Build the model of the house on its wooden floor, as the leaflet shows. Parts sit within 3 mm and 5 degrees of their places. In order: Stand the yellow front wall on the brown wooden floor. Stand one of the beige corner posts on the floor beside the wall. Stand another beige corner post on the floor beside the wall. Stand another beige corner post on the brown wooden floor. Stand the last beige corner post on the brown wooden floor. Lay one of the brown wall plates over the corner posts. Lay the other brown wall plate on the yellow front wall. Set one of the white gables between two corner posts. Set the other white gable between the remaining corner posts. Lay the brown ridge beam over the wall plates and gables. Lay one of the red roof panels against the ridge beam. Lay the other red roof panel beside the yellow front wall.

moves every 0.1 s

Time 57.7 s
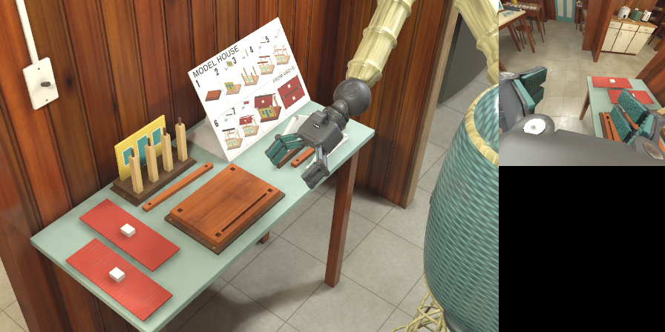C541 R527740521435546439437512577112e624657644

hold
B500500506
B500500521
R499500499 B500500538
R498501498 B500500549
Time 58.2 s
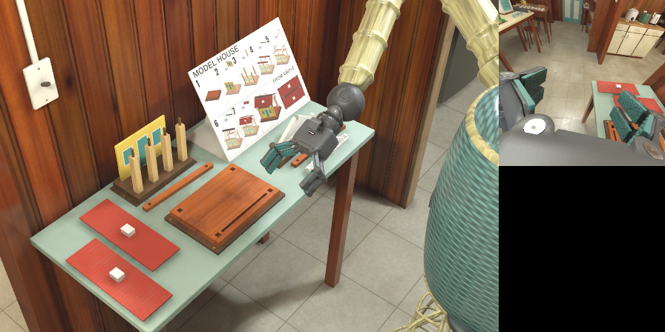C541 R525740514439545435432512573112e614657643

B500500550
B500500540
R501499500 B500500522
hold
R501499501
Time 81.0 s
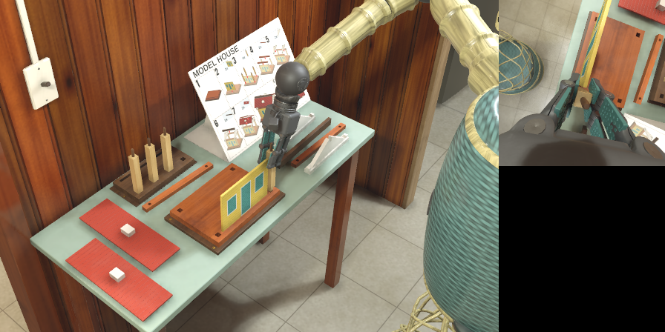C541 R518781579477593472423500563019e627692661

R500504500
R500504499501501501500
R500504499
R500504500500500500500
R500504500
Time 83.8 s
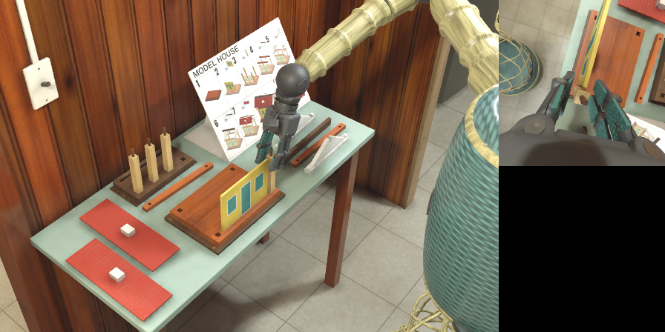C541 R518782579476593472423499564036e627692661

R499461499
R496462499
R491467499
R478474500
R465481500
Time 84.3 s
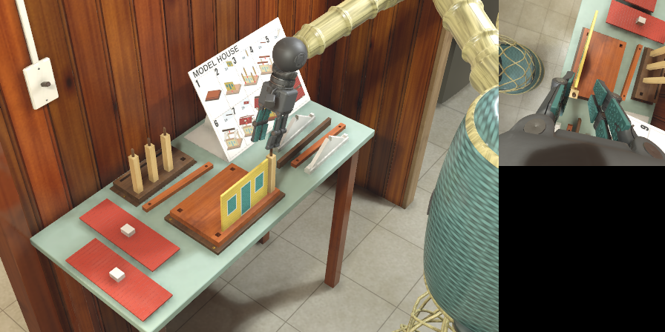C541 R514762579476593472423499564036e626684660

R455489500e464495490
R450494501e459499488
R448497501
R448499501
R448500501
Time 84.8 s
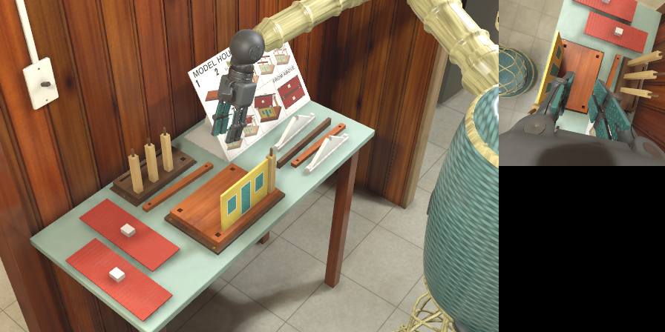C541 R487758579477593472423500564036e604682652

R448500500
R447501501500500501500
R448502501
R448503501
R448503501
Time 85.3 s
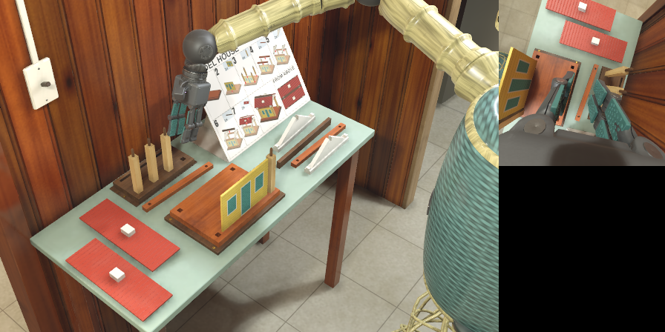C541 R458758579477593472423500563036e582685640

R448504501
R449506502
R451509502
R456514501
R467519501
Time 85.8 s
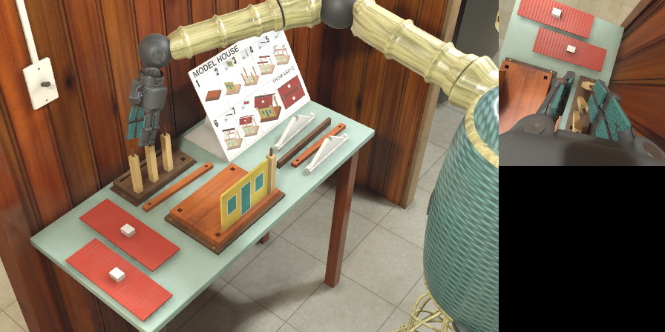C541 R433761579477593471422500563036e561693624

R479522501
R490519501
R497513501
R500507501
hold
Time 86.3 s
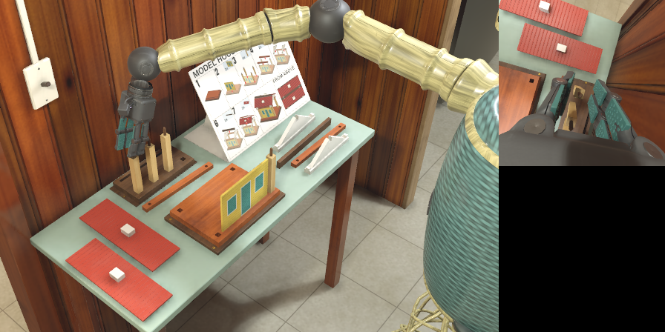C541 R425771580476593472423499563036e556699619

hold
hold
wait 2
R500512500
R500524500
R500531500
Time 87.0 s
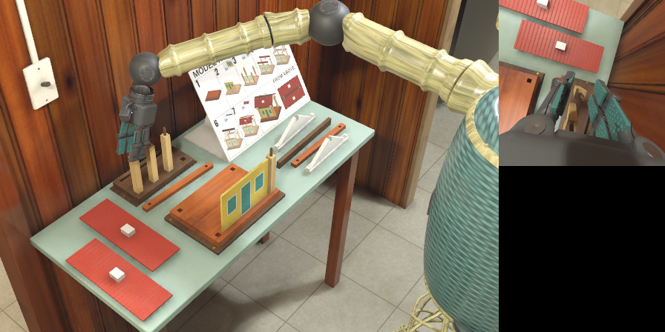C541 R425776580476593472423499563036e555702619

R500529500
R501523500
R500515500
R500508500
hold
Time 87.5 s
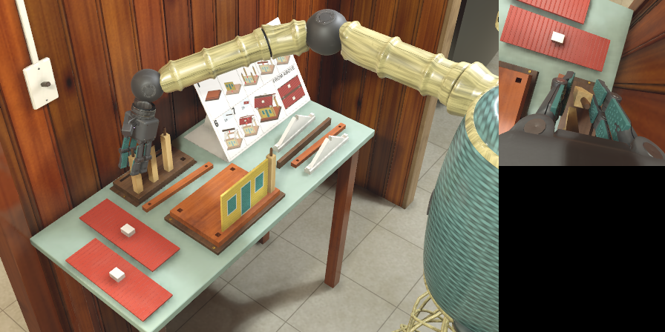C541 R425787580476593472423499563036e554708619

hold
R501499499499500500464
hold
R500500500500500500500
hold
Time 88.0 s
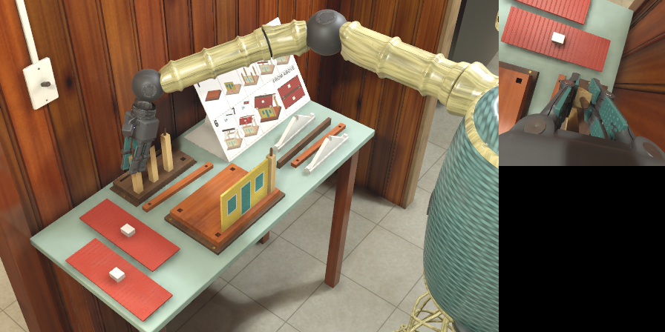C541 R425787580476593471423500564019e555708619

hold
hold
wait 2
R500490500
R502480498
R508473493
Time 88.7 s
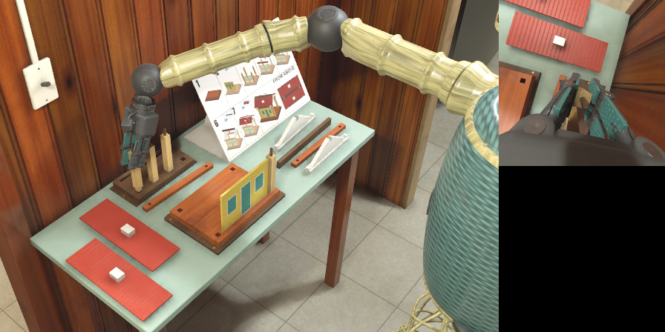C541 R425783580476593472423499564019e555705620

R516473486
R527475478
R536480471
R540485469
R541488468
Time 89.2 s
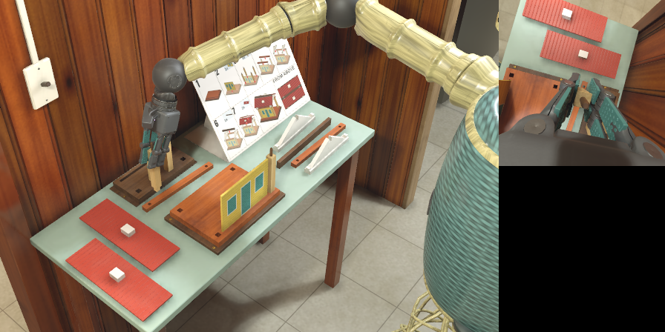C541 R443771566475593472423499564019e565693628

R542491467
R543492467
R543493467
R543495467
R542497467
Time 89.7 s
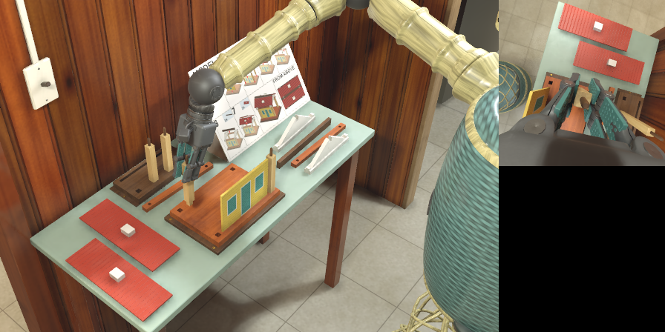C541 R465767550475593472423499564019e574683634

R541499468
R537506472
R530512477
R519519485
R509524492
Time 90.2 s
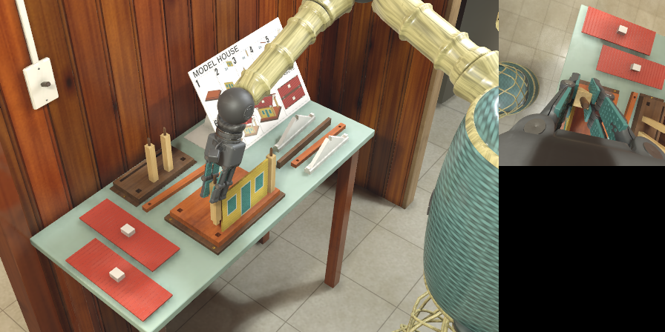C541 R483773537476593472423500564019e577679635

R503521497
R501515499
R500507500
hold
hold
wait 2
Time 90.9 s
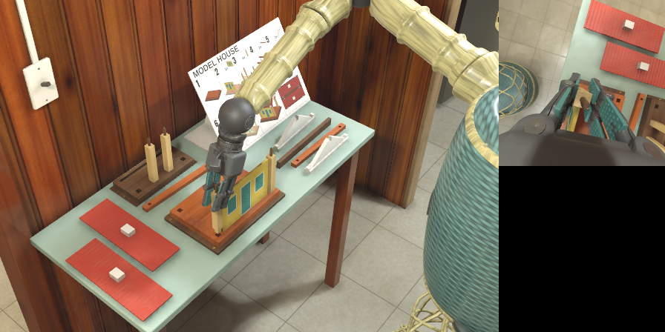C541 R484779537476593471423500564019e575682634

R500501499
R500503499
R500505500
R500505500499500499500
R500504499
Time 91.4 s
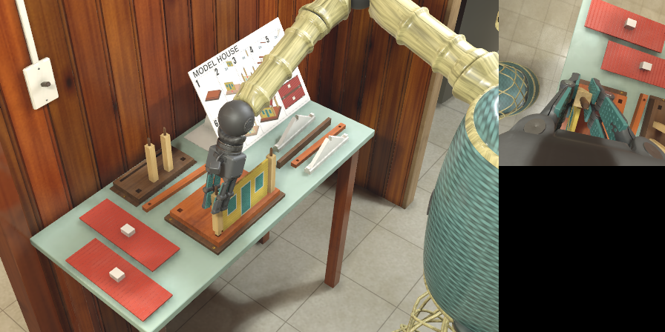C541 R484781537477593471423501563019e575683634

R500504500500500500500
R500504500
R500504499
R500504499
R500504500
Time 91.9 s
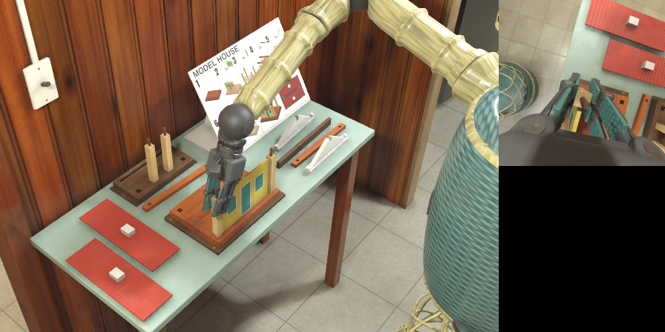C541 R484783536477593471423501563019e574684634

R500504500
R500504500
R500504499
R500504499
hold
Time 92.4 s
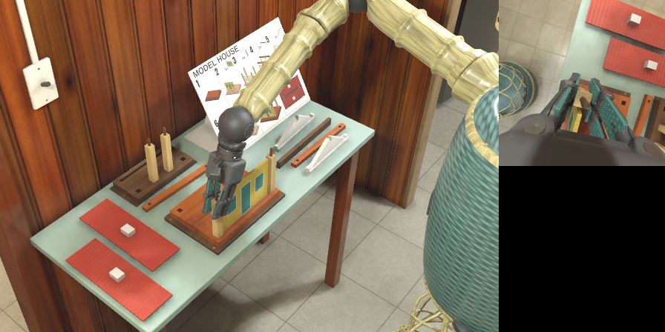C541 R484785536477593471423500563019e573685634

hold
R500500500
hold
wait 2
R500500499500500500517
hold
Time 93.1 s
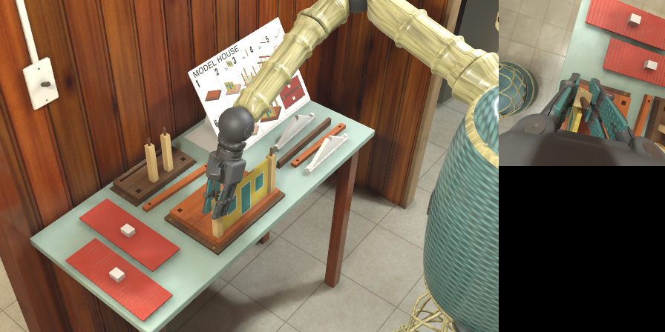C541 R484785536477593471423501563019e573685634

hold
hold
hold
hold
hold
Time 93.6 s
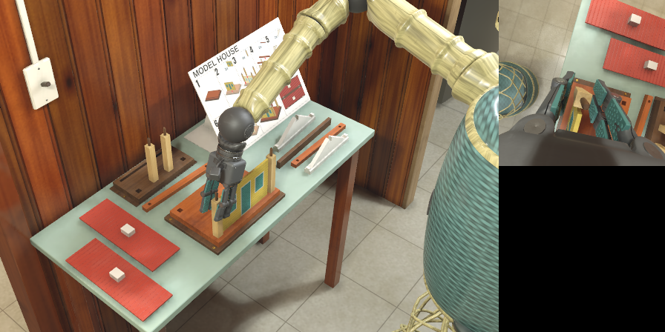C541 R484785536477593471423501563036e573685634

hold
hold
R500488500
R500476500
R501465500
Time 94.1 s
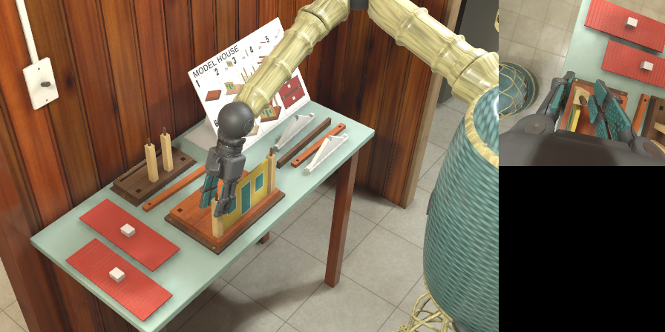C541 R483782537477593471423501563036e575683634

R500460500
R498460502500502500500
R495465505500505500500
R490474512500509500500
R485483517500513499500
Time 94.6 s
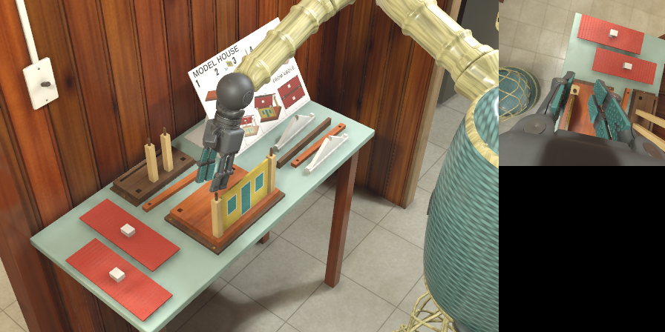C541 R482762538475593472426500568036e580673635

R482491520500516499500
R481495521500518500500
R480497522501518500500
R481498522501518500500
R481500522501518500500
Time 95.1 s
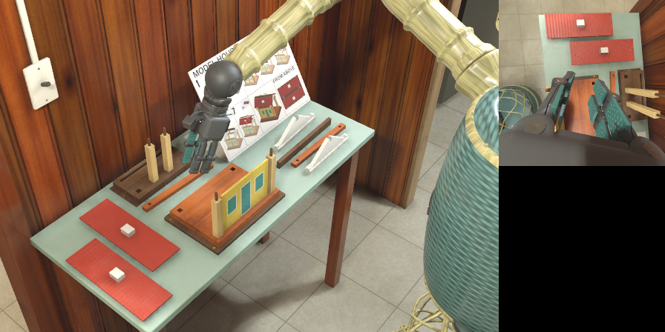C541 R471758551468593482454501589036e579668633

R481500522500518500500
R481500523500518501500
R481500522501518501500
R481500522501518500500
R481501522501518500500
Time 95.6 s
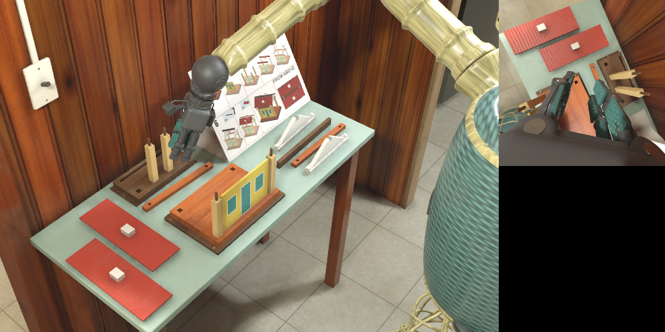C541 R461758562464593493484501599036e576665629

R481501521500518500500
R482500522500518500500
R482500522501518500500
R481500522501518500500
R481501522501518500500e488503490
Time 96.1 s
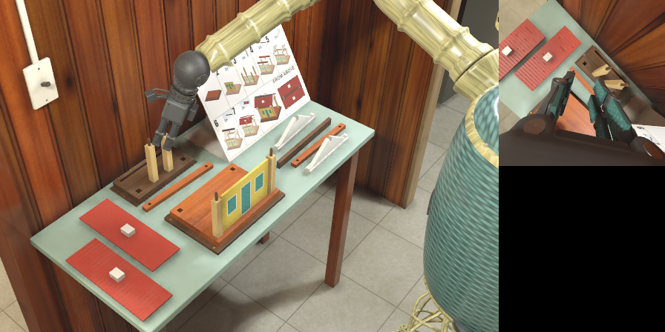C541 R449759576464593507522501598036e571664623

R481502522501517500500
R481503522500517500500
R482504521500518501500
R483507520501517501500
R485511518501515500500
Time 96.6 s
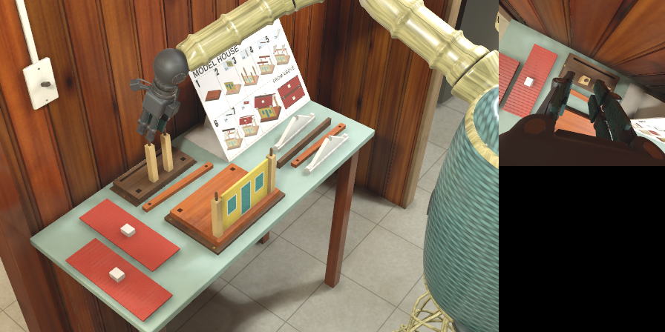C541 R439761588468593518553501585036e563667617

R488518514501512500500
R492522510501508500500
R496519505
R499513501500501501500
R500506499
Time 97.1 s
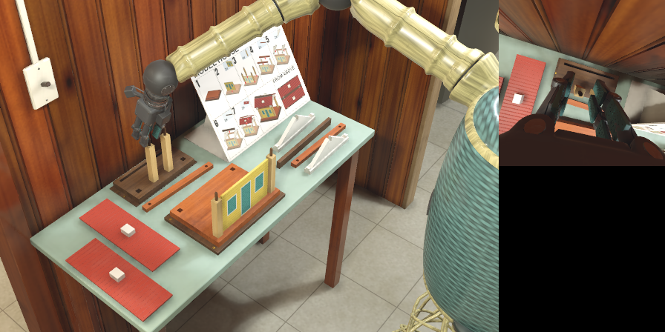C541 R434770593471593523563501577036e558673614

hold
hold
hold
hold
R501512500
R500524500
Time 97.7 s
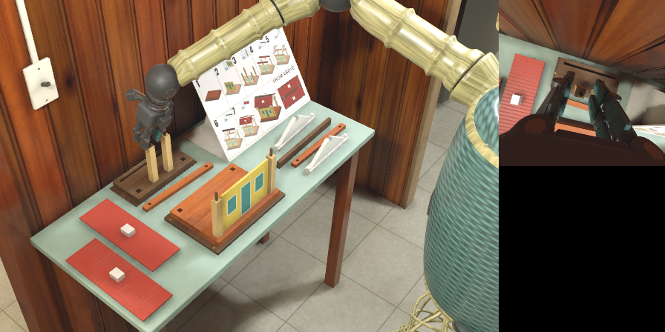C541 R435774593471593523563501577036e557674614

R500531500
R500529500501500500500
R501522500
R500515499
R500507500
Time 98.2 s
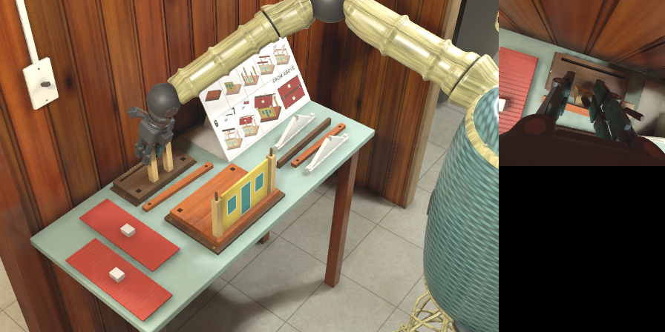C541 R435787592471593523563500577036e554681613

hold
hold
R500499500500500500464
hold
hold
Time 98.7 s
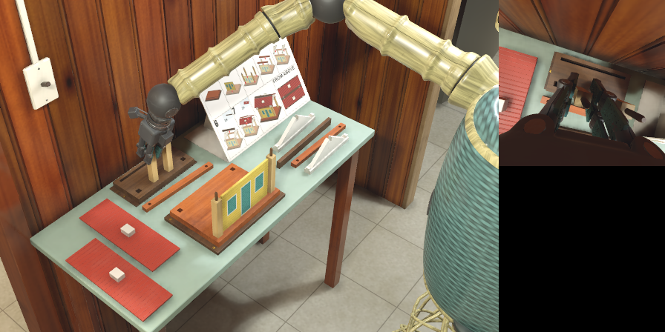C541 R435787593471593523563500577024e554681613

hold
hold
hold
R500491499
R501482498
R506478491
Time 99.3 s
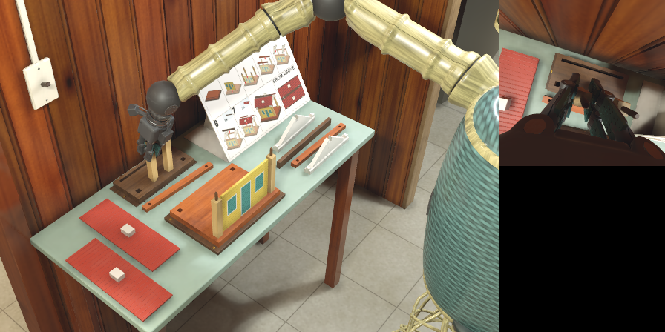C541 R435783593471593523563500577019e555679613

R511478483
R517481473
R523485464
R526489459
R526491459
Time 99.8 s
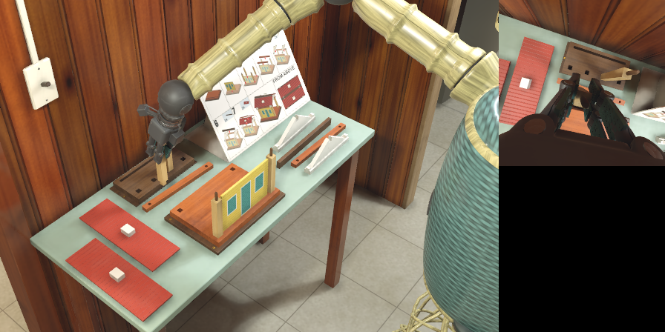C541 R445774577471593524563500577019e559667612

R524495461
R522500465
R517506474
R512511482
R506513491
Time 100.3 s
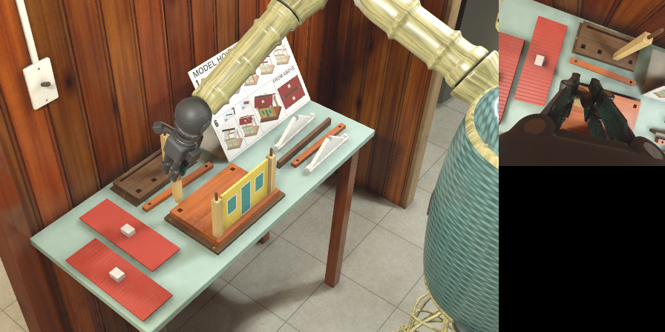C541 R456776561471593524563500577019e558662607

R501511497
R500507499
hold
hold
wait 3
R500501500
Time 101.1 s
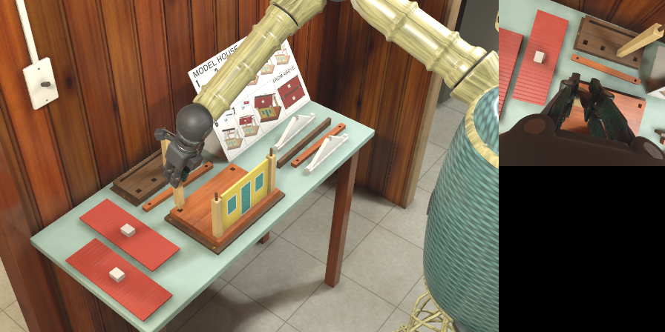C541 R457779560471593523563500577019e557663607

R500503500
R500505500
R499505500
R500504500
R500504500
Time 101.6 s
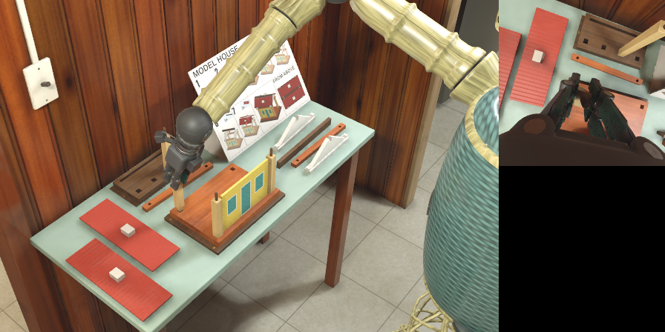C541 R456781560471593523563500577019e556665607

R500504500
R500504500
R500504500
R500505499
R500505499
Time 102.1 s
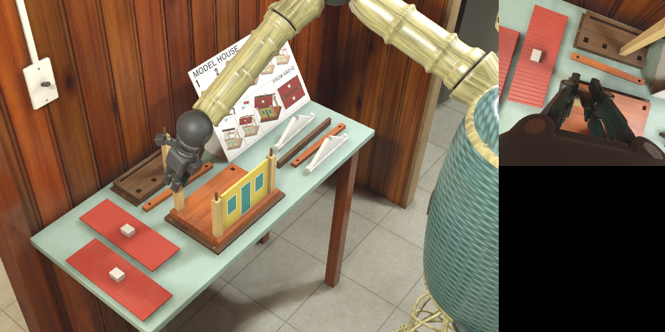C541 R456783560471593523563500577019e555666607

R500505500
R501504500
hold
R500501500
hold
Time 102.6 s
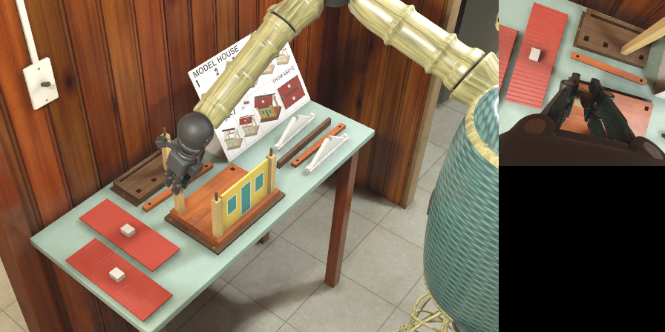C541 R457785560471593523563500577019e555667607

hold
R500500500
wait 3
R500500500500500500517
hold
hold
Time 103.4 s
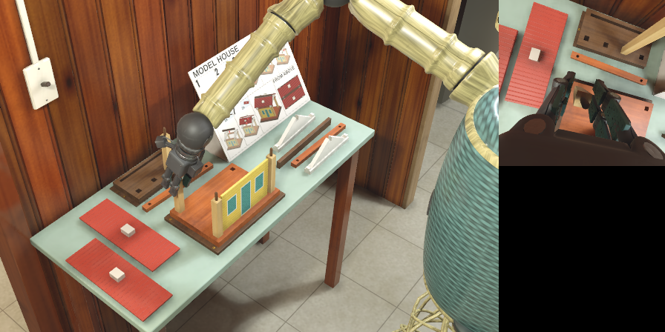C541 R456785560471593523563500577036e555667607

hold
hold
hold
hold
hold
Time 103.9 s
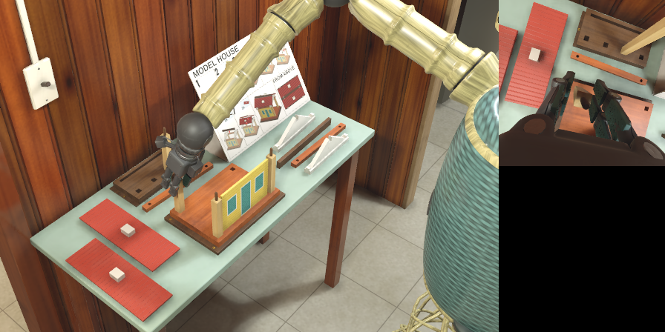C541 R456785560471593523563500577036e555667607

hold
R500489499
R500478499
R500468499
R500463500
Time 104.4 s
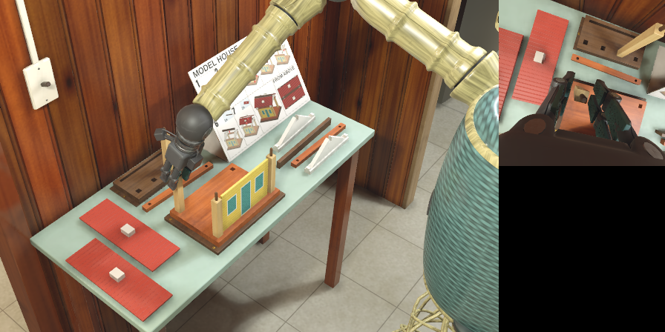C541 R456777560471593523563500577036e557662607

R499463503
R498469507
R496477518
R492483530
R489491541
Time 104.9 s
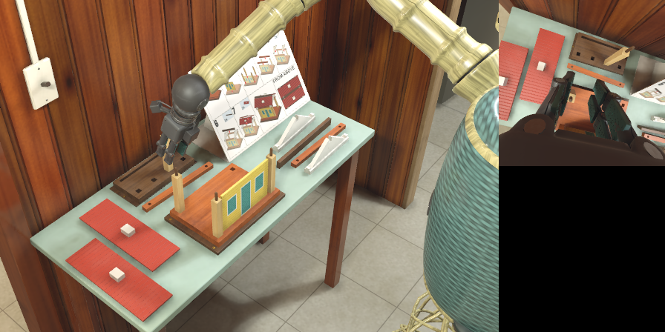C541 R455762566471593523563500577036e564657611

R488497546
R487501549
R487503548500499500500
R489507546
R490511542
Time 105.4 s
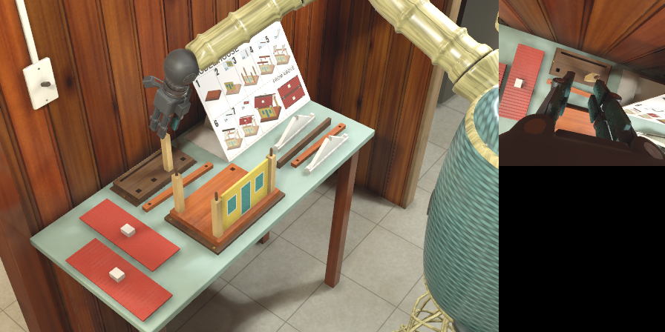C541 R448762591472593522563500578036e568664620

R492515533
R494518521
R497515509
R499512502
R500506499
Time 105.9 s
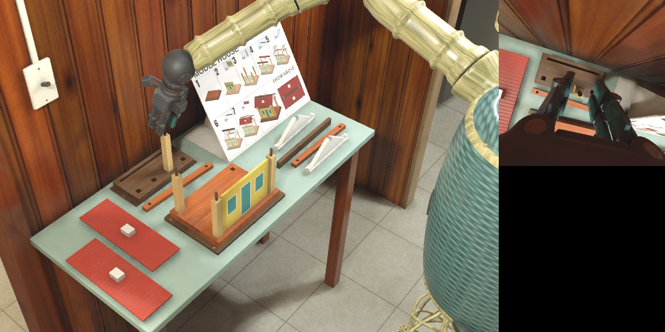C541 R444770605471593522563500578036e567670623

hold
hold
hold
hold
R500511499
R500524499
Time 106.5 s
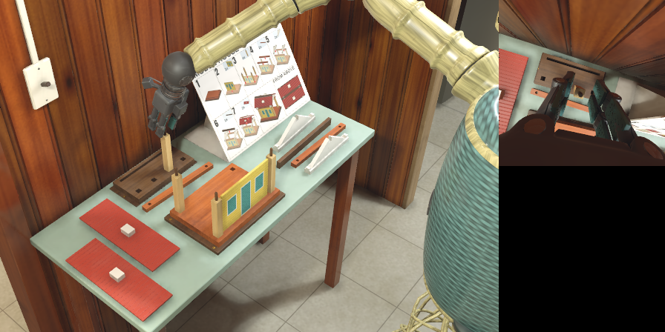C541 R444773604471593523563500578036e567671623

R500531500
R500529500
R501522500
R501515499
R500507500
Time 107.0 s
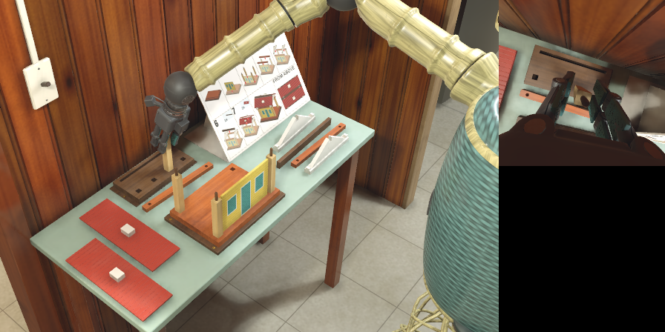C541 R444786604471593523563500578036e563678622

hold
hold
R500499499500501500464
R500499499
hold
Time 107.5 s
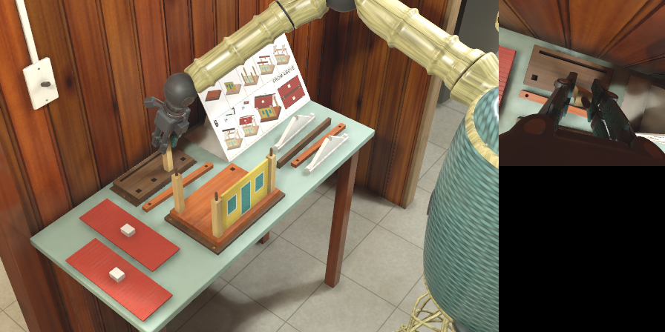C541 R444787604471593523563500577019e563678622

hold
hold
hold
R500491500
R502483500
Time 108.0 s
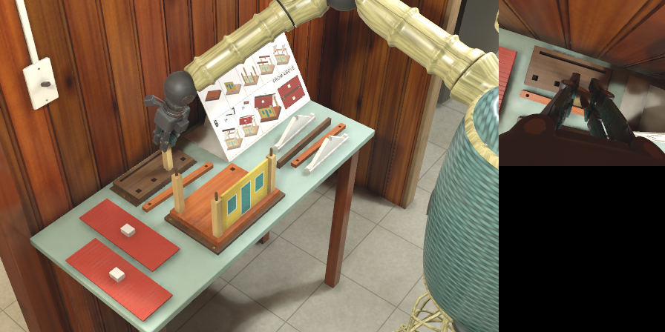C541 R444784604471593523563500577019e563678622

R508478499
R517478498
R530480498
R540483498
R546487497
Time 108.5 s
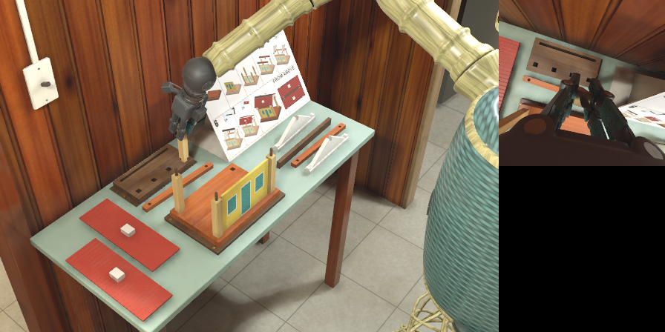C541 R459774604471593523563501577019e574667628

R548491497
R548494497
R547496497
R545499497
R539503498
